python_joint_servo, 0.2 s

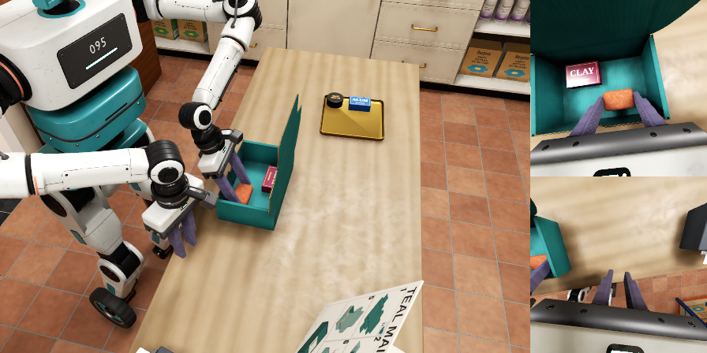R joints 105 39 -113 93 -79 77 53, 496 -207 111, 0 0 -100, -5 -100 0, 26. L joints 95 12 -116 101 -112 71 111, 482 41 29, 37 9 -93, 25 -97 0, 69. Torso joints 392. Base. Camera 904 -571 889, -34 59 -73, 87 49 -1
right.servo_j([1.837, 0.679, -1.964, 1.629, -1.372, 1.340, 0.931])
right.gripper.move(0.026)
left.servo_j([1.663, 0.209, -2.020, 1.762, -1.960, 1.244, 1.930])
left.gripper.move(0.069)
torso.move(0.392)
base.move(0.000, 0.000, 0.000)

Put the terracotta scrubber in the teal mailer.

left.servo_j([1.661, 0.212, -2.019, 1.760, -1.958, 1.240, 1.924])
left.gripper.move(0.084)
